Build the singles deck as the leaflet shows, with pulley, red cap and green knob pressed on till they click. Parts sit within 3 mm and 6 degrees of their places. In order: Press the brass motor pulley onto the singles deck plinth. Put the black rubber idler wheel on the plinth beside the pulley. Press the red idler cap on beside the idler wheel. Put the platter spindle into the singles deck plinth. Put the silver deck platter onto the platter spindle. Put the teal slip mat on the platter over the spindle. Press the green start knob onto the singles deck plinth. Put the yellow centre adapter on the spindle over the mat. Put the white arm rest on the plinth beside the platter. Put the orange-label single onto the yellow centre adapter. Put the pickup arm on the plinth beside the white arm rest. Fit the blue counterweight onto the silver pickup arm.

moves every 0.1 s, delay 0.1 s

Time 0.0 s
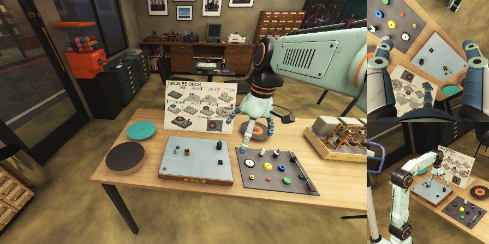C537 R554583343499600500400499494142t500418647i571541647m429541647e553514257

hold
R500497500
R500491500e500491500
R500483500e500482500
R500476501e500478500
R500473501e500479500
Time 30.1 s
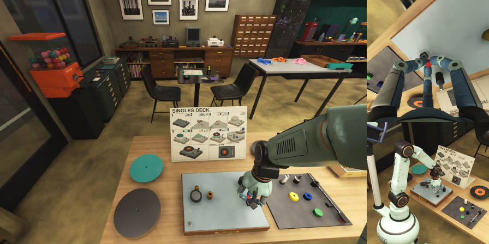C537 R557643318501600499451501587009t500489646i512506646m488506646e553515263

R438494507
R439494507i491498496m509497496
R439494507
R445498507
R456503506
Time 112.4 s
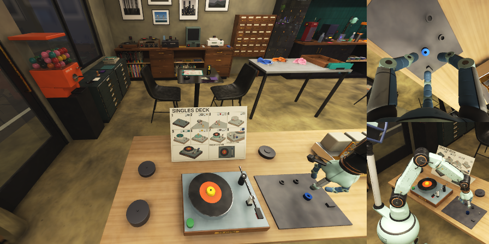C537 R637640328501597525591489540046t500469646i527516646m473515646e584524272

R503512495522500497500
R502514494522500498500
R501515495523500498500
R501516496523500498500
R502516496523500497500
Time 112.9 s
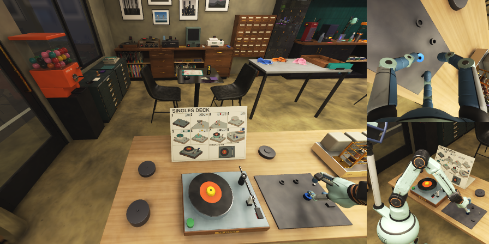C537 R638647326505579561590471531047t500469646i527516646m473515646e591526269

R502516496522500497500
R501513496518500497500
R501509497513500498500
R500504499507500499500
hold
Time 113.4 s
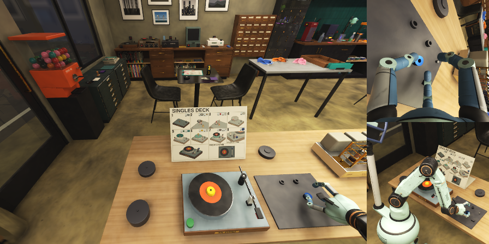C537 R638652325508559580589460521047t500469646i527516646m473515646e604535270

hold
hold
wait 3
R501507504
R501514507
R501517508
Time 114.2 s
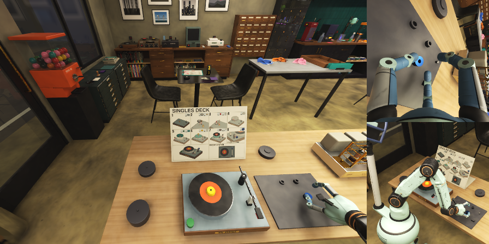C537 R639654326507559581589459521047t500469646i527516646m473515646e606537272

R501515507
R501513505
R500511503
R500506502
R500502500
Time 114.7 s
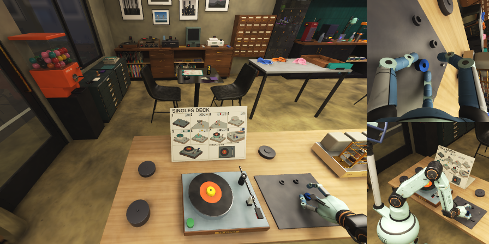C537 R639661329507559581589460521046t500470646i527516646m473516646e609542275

Rm500500501
Rt500504501i496497501m504498501
Rt500510501i490494501m510494501
Rt500511500i490494500m510494500
Rt500503499i496498498m504497498
Rt500502498i497498498m504497497
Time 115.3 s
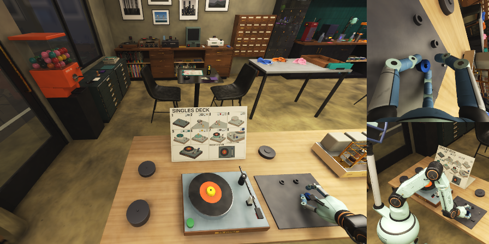C537 R639662329507559581589460521029t500478647i519511647m480513648e609542275

Rm504496497
Rt500506499i496498499m506495498
hold
Rm505495499
R500500500
